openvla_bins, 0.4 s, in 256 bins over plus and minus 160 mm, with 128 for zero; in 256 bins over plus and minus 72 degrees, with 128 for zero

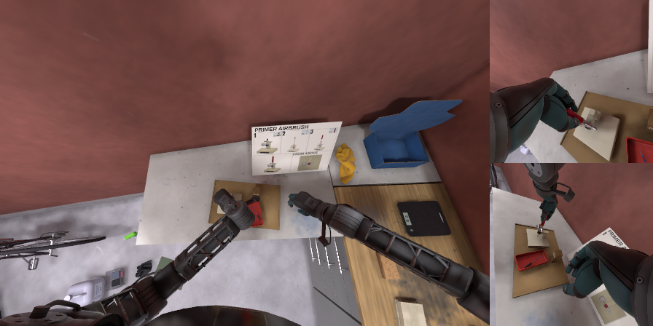R 208 179 726, -1 36 93, -69 -67 26, 22, tips 15 29 125, 24 65 126, 6 65 125, -10 41 66. L -78 167 803, 1 37 93, 74 62 -25, 10, tips 15 -34 125, 23 -61 125, 7 -59 126, -10 -40 66. Base. Head 6 69. Camera 970, 0 -36 -93

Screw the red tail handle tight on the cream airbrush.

128 128 128 128 128 128 58 128 128 128 128 128 128 128 128 128 128 128 128 128 128 128 128 131 136 0 129 123 126 128 128 128 127 130 126 128 128 128 128 128 128 128 128
